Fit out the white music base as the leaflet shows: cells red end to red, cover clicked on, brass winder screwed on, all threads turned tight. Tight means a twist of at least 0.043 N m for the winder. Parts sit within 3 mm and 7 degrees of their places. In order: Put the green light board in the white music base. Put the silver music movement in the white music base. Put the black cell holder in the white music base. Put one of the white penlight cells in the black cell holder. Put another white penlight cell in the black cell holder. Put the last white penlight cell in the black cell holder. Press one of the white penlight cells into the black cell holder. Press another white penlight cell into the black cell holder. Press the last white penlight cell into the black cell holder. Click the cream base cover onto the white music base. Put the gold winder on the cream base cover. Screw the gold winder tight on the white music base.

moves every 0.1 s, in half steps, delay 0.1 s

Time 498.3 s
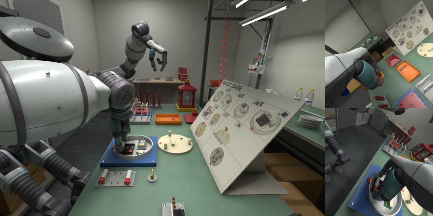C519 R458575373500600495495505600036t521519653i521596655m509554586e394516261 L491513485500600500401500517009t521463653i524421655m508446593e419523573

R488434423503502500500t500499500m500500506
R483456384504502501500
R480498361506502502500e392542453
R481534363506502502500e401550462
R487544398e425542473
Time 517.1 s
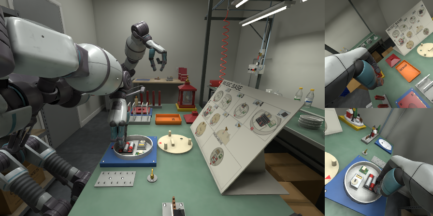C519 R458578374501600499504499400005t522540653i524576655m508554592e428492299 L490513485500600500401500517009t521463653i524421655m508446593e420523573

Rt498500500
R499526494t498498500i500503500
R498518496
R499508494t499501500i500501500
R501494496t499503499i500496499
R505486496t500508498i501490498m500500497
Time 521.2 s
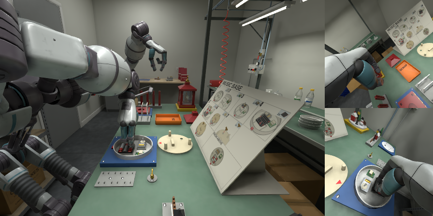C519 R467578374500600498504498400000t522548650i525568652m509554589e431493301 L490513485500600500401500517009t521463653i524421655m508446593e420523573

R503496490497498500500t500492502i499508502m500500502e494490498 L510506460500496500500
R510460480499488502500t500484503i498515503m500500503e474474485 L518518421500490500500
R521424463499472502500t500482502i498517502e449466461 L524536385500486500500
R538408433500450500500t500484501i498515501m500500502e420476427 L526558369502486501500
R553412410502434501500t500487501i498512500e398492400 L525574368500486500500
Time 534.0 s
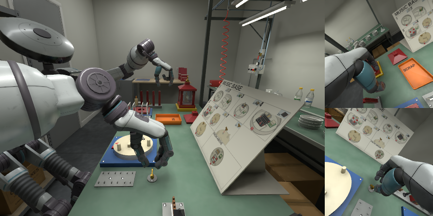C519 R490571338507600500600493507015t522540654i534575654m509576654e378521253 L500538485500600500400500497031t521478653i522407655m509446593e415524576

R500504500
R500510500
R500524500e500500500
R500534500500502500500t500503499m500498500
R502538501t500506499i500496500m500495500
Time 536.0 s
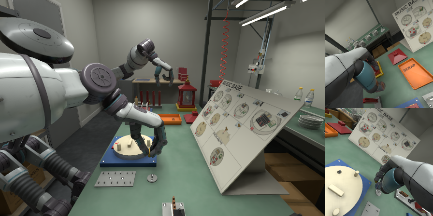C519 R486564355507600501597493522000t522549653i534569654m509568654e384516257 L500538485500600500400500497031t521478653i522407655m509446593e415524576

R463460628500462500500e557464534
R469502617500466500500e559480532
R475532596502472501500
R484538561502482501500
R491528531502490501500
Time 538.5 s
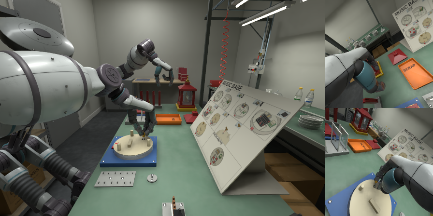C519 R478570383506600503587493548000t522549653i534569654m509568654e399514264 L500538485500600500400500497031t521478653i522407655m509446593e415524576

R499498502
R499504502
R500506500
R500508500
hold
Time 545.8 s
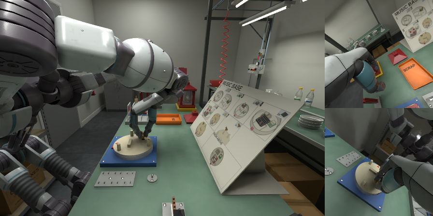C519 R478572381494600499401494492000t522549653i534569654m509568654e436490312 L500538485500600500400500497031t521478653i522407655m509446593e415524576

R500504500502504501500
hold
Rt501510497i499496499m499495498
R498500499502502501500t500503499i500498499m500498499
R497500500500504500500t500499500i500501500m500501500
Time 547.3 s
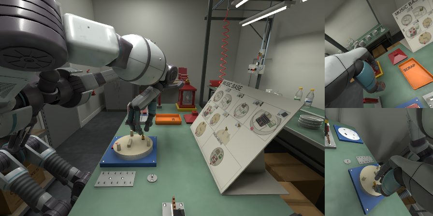C519 R478567382495600496438494422014t521540653i534575655m509575654e438487318 L500538485500600500400500497031t521478653i522407655m509446593e415524576

R498500499497382498500
R500498500497380498500e473484467
R497500500498380499500
R497498500500382500500e450494427
R498500499501382498500
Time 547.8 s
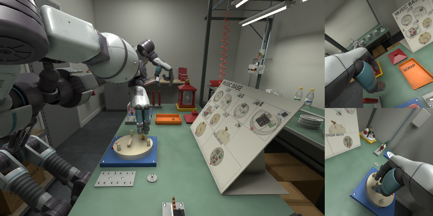C519 R478567382501600493537493408014t521540653i534575655m509575654e430485307 L500538485500600500400500497031t521478653i522407655m509446593e415524576

R498498499501380498500e425520390
R498502499501380498500
R500506497502384497500e407556374
R500518497504396498500
R500524497504412498500t500503500i500497500m500498500
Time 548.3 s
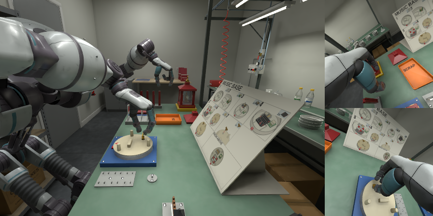C519 R478568382506600497598494484014t521540653i534575655m509575654e411495279 L500538485500600500400500497031t521478653i522407655m509446593e415524576

R500524497503446500500t500506500i500493500m500495500
R501516498m500495500
R500508503t500505500i500493499m500495500e498522489
Rt500505500i500495499m500495500e501512496
Rt500500499i500498500m500495500
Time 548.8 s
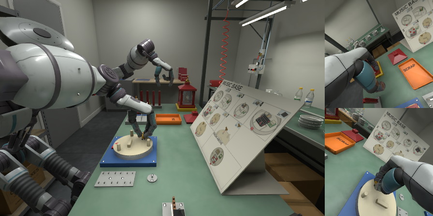C519 R478572382507600500600493507001t521546654i534567655m509569655e406503272 L500538485500600500400500497031t521478653i522407655m509446593e415524576

Rt500504498i499497499m500499499
Rt501510497i498495498m499497498
Rt502516495i498493497m499496497
Rt502516495i498493497m499494497
Ri498492497
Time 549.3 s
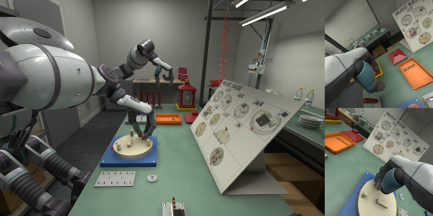C519 R478572382507600500600493507000t521548653i533566655m509568654e406503272 L500538485500600500400500497031t521478653i522407655m509446593e415524576

hold
Rm500493497
Ri499492497
hold
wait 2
R500502500500532500500e537516521
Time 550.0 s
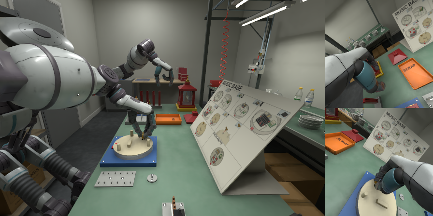C519 R478572382507600500600493507000t521548653i534566655m510568654e406503272 L500538485500600500400500497031t521478653i522407655m509446593e415524576

R500504500500568500500
R502506504500594500500
R502504504497606500500e599458608
R500504503497610500500e590448619
R500502503497610500500e579454618
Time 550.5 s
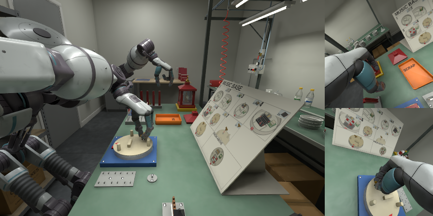C519 R478572382505600497575494434000t521548653i534566655m510568654e426498292 L500538485500600500400500497031t521478653i522407655m509446593e415524576

R500504503496612502500e560436623
R502504501496616502500e540420623
R502502501496618502500e529436605
R502502501497620500500e529476575
R501502498499620502500
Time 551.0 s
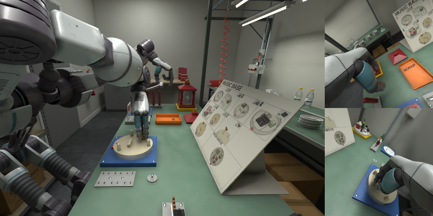C519 R478572382500600494482494402000t521548653i534566655m510568654e436485317 L500538485500600500400500497031t521478653i522407655m509446593e415524576

R502504497500618503500e519514522
R502504497500618503500
R501502498500618503500
R500504497500610503500
R501504496502594501500
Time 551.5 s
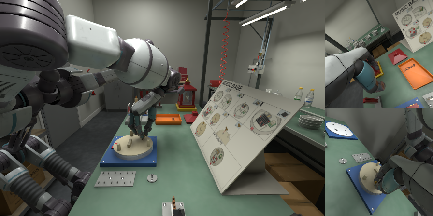C519 R478572382494600497406494466000t521548653i534566655m510568654e438489316 L500538485500600500400500497031t521478653i522407655m509446593e415524576

R500502497502562501500
R500502497502528501500
R500504500
hold
hold
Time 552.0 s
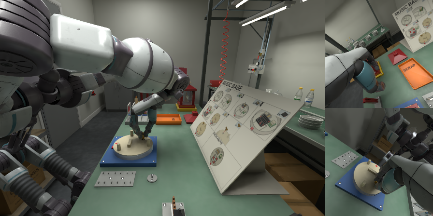C519 R478572382493600499400493493000t521548653i534566655m510568654e436490312 L500538485500600500400500497031t521478653i522407655m509446593e415524576

R500500497500504500500t502510497i499495498m499495497
Rt501503499i500499499m500498499
R500498500500504500500t500499500i500501500m500501500
R500500500
Ri500501500m500501500
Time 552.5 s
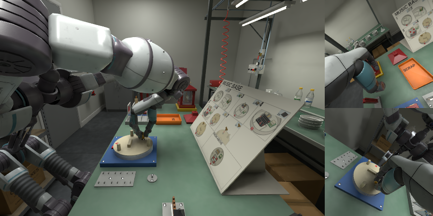C519 R478572382493600500400493496002t521546653i534568655m510569655e436490311 L500538485500600500400500497031t521478653i522407655m509446593e415524576

R500498500500494500500t500499500i500501500m500501500
R500486500500464500500t500497500i500504500m500504500
R499474502499430502500t500493500i500507500m500506500
R499472504499404502500t500495500e513484540
R499480504498388499500t500498500i499504500e507482533
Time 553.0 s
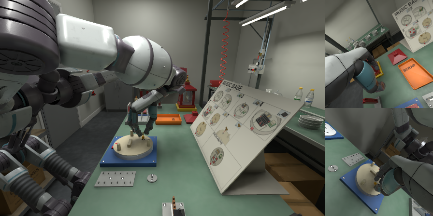C519 R478568381493600498411493455013t521540653i534574655m510575655e438489316 L500538485500600500400500497031t521478653i522407655m509446593e415524575

R499488502498382499500e501484518
R497494500498382499500m499500500e494484505
R499498502498382499500
R499500502498380499500e474488465
R497498500498380499500
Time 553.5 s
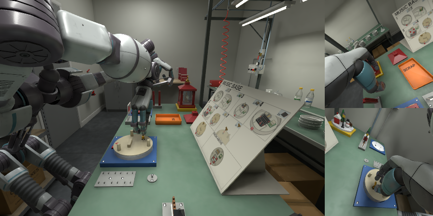C519 R478567382499600493496493400014t521541653i533575655m509576655e435486314 L500538485500600500400500497031t521478653i522407655m509446593e415524576

R497498500500380497500e448492426
R497500498501382498500
R498500499501382498500e425518390
R500502497501380498500
R498506499501382498500e407556371
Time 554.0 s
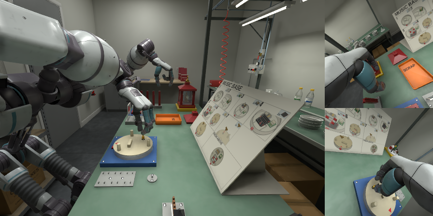C519 R478567382505600495585494448014t521541653i533575655m509576655e419489291 L500538485500600500400500497031t521478653i522407655m509446593e415524576

R498516496504394498500
R500524497504414498500t500502500i500498500m500498500
R500524497504448498500t500505500i500495500m500495500
R500516500m500495500
R500508503t500505500i500495500m500495500e497518490
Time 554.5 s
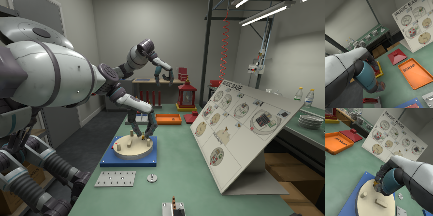C519 R478572382507600500600493507007t521544653i533571655m509572655e406502272 L500538485500600500400500497031t521478653i522407655m509446593e415524576

R500502503500500500500t500504500i500495500m500495500
Rt500504500i500495500m500495500
Rt501502499i500499499m500499499
Rt501508497i499497498m500497497
Rt502513495i499495497m500494496
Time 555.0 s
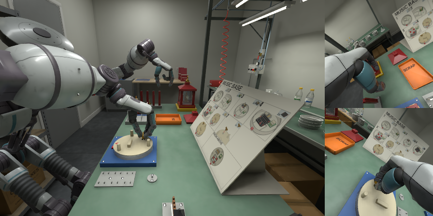C519 R478572382507600500600493507001t521547653i534568654m509569654e406503272 L500538485500600500400500497031t521478653i522407655m509446593e415524576

Rt502515495i499493498m499493497
R500500500
R500500500500504500500t501513496e504508498
R500502500500532500500e535514519
R502504501500566500500
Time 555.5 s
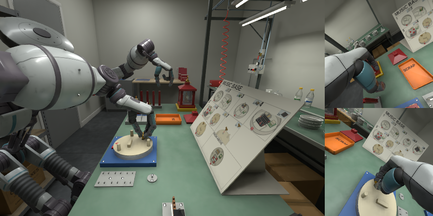C519 R478572382507600500600493498000t521548653i534567655m508568654e409505273 L500538485500600500400500497031t521478653i522407655m509446593e415524576

R502506504500592500500
R502504504499606502500
R500504503497610500500e592452620
R502504501497610500500e579454621
R500502503496612502500e558432622
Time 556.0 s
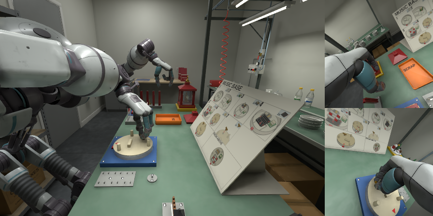C519 R478572382504600496560494420000t521548653i534567654m508568654e430496297 L500538485500600500400500497031t521478653i522407655m509446593e415524575

R502504501496614502500e538418622
R502502501496618502500e527432606
R500502500497620500500e529478575
R502504497499620502500e526506545
R502504497500618503500
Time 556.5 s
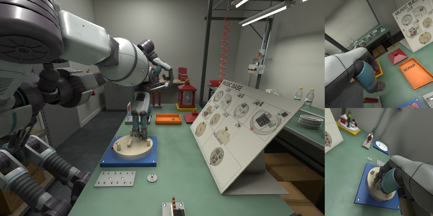C519 R478572382499600494461494408000t521548653i534567655m508568654e437485319 L500538485500600500400500497031t521478653i522407655m509446593e415524576

R502502497500618503500e510516500
R500504497500618503500
R500504497500610503500
R501504496502594501500
R500504497502562501500
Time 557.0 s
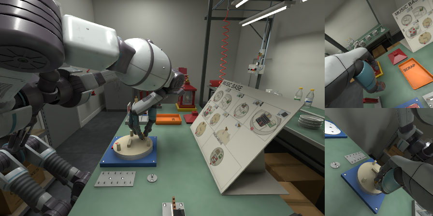C519 R478572382494600498402494481000t521548653i534567654m508568654e437489314 L500538485500600500400500497031t521478653i522407655m509446593e415524576

R500502497502528501500
hold
hold
hold
R500502500500504500500t501509497i499496498m500496498
